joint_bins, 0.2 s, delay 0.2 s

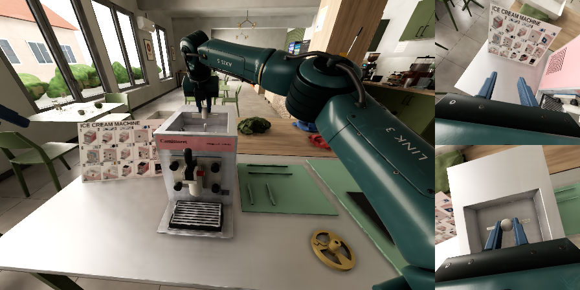R joints 117 4 -102 45 -87 86 55, 657 -82 376, 45 -13 -88, -27 -96 0, 23. L joints 139 69 -109 100 -89 79 30, 512 380 413, 64 0 -77, 0 -100 0, 45. Torso joints 379. Base. Camera 118 -18 532, 85 -18 -50, -20 -98 0

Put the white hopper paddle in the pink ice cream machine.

127 130 128 133 127 127 131 0 128 128 128 128 128 128 128 104 128 128 128 128
